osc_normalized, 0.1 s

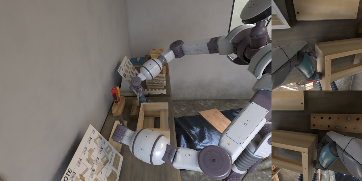R 613 -163 898, -78 55 -30, 34 -4 -94, 27, tips 18 26 152, 21 94 154, 9 54 85. L 617 163 903, -80 -51 -30, -34 -1 94, 40, tips 20 -15 153, 22 -96 155, 8 -54 93. Base. Camera 536 945 1704, 14 -86 -49, -99 -11 -9

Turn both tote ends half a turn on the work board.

[0.001, -0.015, -0.001, 0.000, 0.000, 0.000, 0.38, -0.001, -0.018, 0.000, 0.000, 0.018, 0.000, 0.000, 0.000, 0.016, 0.001, 0.016, 0.001, 0.000, 0.000, 0.000, 0.59, 0.000, 0.000, 0.000, 0.000, 0.000, 0.000, 0.000, 0.000, 0.000, 0.000, 0.000, 0.000]
